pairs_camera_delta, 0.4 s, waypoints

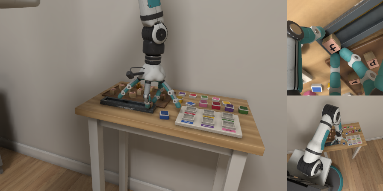R 27 20 761, -4 93 37, 29 -34 89, 31, tips 0 -39 147, 112 -36 129, 9 13 147, -9 13 146, -112 -36 129. Base. Camera 328, 4 -93 -36

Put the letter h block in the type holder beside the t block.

position x=+2 y=-55 z=+32 rotation rx=+0.1 ry=+0.0 rz=-0.1 grip=-1 thumb thumb_x=+0 thumb_y=+0 thumb_z=+0 index index_x=+0 index_y=+0 index_z=+1 middle middle_x=-1 middle_y=-1 middle_z=+0 ring ring_x=+0 ring_y=+0 ring_z=+0 little little_x=+0 little_y=+0 little_z=+1 | base forward=+0 left=+0 turn_left=+0.0
